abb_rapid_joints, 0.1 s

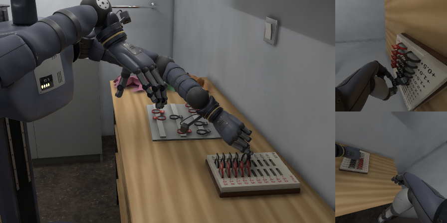R joints 107 40 -76 116 -104 97 -107, 496 -119 314, 0 0 -100, 100 0 0, 96, tips 15 -12 123, 21 106 124, 4 106 125, -13 107 122, -28 104 102. L joints 65 37 -75 88 24 -43 -8, 720 162 85, 69 38 -61, -49 87 -2, 9, tips 15 -30 124, 15 -63 125, 6 -45 64, -10 -42 58, -22 -41 52. Torso joints 638. Base. Camera 873 -847 627, -36 85 -39, 92 40 3
T_ROB_R: MoveAbsJ [106.6,40.3,-76.5,115.8,-103.9,96.7,-107.1], vmax, fine, tool0;
T_ROB_R: g_MoveTo 96.0;
T_ROB_R: Set_thumb [14.9,-12.0,123.1];
T_ROB_R: Set_index [21.1,105.6,124.2];
T_ROB_R: Set_middle [4.0,106.3,125.3];
T_ROB_R: Set_ring [-12.5,106.7,121.6];
T_ROB_R: Set_little [-28.1,104.4,102.2];
T_ROB_L: MoveAbsJ [65.3,36.5,-75.0,88.1,23.6,-43.1,-8.0], vmax, fine, tool0;
T_ROB_L: g_MoveTo 8.6;
T_ROB_L: Set_thumb [15.1,-30.3,124.3];
T_ROB_L: Set_index [15.4,-63.0,125.2];
T_ROB_L: Set_middle [6.2,-44.8,64.4];
T_ROB_L: Set_ring [-10.4,-41.7,57.9];
T_ROB_L: Set_little [-21.7,-41.2,52.3];
Set_torso [637.8];
Set_base [0.0,0.0,0.0];

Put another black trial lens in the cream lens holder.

T_ROB_R: MoveAbsJ [106.6,40.3,-76.5,115.8,-103.9,96.7,-107.2], vmax, fine, tool0;
T_ROB_L: MoveAbsJ [65.0,36.4,-75.0,88.4,22.8,-43.5,-7.7], vmax, fine, tool0;
T_ROB_L: g_MoveTo 0.0;
T_ROB_L: Set_thumb [16.1,-36.6,122.2];
T_ROB_L: Set_index [16.3,-56.1,123.3];
T_ROB_L: Set_middle [6.1,-45.0,64.5];
T_ROB_L: Set_ring [-10.6,-41.9,57.8];
T_ROB_L: Set_little [-21.3,-41.2,52.1];
Set_torso [637.0];
